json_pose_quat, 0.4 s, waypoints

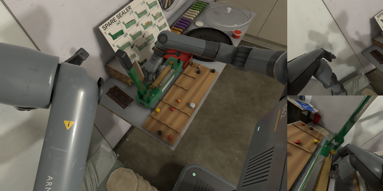R 578 -291 934, 0 5 -100, 24 97 5, 15, tips 15 24 124, 25 68 125, 6 43 75, -13 40 66. L 582 167 1313, 0 0 -100, -100 0 0, 96, tips 17 13 122, 29 -106 123, 6 -107 125, -18 -107 121. Base. Camera 265 215 1660, 34 -44 -83, -85 -53 -7
{"right": {"position": [0.578, -0.291, 0.934], "rotation": [0.005, -0.123, -0.992, -0.026], "gripper": 0.015, "thumb": [0.015, 0.024, 0.124], "index": [0.025, 0.068, 0.125], "middle": [0.006, 0.043, 0.075], "ring": [-0.013, 0.040, 0.066]}, "left": {"position": [0.582, 0.167, 1.313], "rotation": [0.000, -0.708, 0.707, -0.001], "gripper": 0.096, "thumb": [0.017, 0.013, 0.122], "index": [0.029, -0.106, 0.123], "middle": [0.006, -0.107, 0.125], "ring": [-0.018, -0.107, 0.121]}, "base": [0.000, 0.000, 0.000]}

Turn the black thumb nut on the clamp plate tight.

{"right": {"position": [0.607, -0.286, 0.934], "rotation": [0.007, -0.123, -0.992, -0.024], "gripper": 0.014, "thumb": [0.017, 0.024, 0.124], "index": [0.025, 0.068, 0.124], "middle": [0.006, 0.044, 0.073]}, "left": {"position": [0.583, 0.166, 1.312], "rotation": [0.000, -0.708, 0.707, 0.000]}, "base": [-0.001, 0.000, 0.000]}
